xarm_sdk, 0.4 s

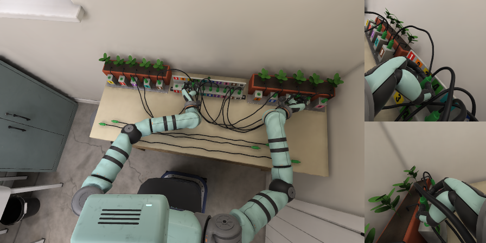R 676 -523 109, 92 -13 -36, -14 -99 -2, 4, tips 15 27 90, 15 48 92, 6 38 52. L 683 -32 98, 92 -36 -16, -36 -93 1, 3, tips 15 -28 90, 15 -49 92, 6 -38 52. Base. Camera 249 -139 940, 25 15 -96, 18 -98 -10
right.set_servo_cartesian([675.8, -522.5, 109.3, -177.5, -68.9, -10.5])
right.set_gripper_position(37)
right.move_thumb(14.9, 27.0, 90.0)
right.move_index(15.2, 48.4, 91.9)
right.move_middle(5.8, 37.9, 52.1)
left.set_servo_cartesian([683.4, -32.1, 97.7, 176.7, -80.8, -18.0])
left.set_gripper_position(30)
left.move_thumb(15.4, -28.1, 90.1)
left.move_index(15.2, -48.6, 91.7)
left.move_middle(5.6, -38.3, 52.3)
base.move(0.0, 0.0, 0.0)

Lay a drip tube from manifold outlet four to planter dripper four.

right.set_servo_cartesian([687.6, -512.9, 91.6, -179.0, -62.1, -9.2])
right.set_gripper_position(0)
right.move_thumb(15.4, 33.1, 87.8)
right.move_index(16.4, 41.8, 88.6)
right.move_middle(5.7, 37.9, 52.0)
left.set_servo_cartesian([688.0, -47.6, 82.0, 173.1, -87.2, -14.8])
left.set_gripper_position(0)
left.move_thumb(16.6, -41.9, 83.0)
left.move_index(18.2, -36.1, 84.3)
left.move_middle(5.6, -38.4, 52.3)
base.move(-0.1, 0.2, 0.0)
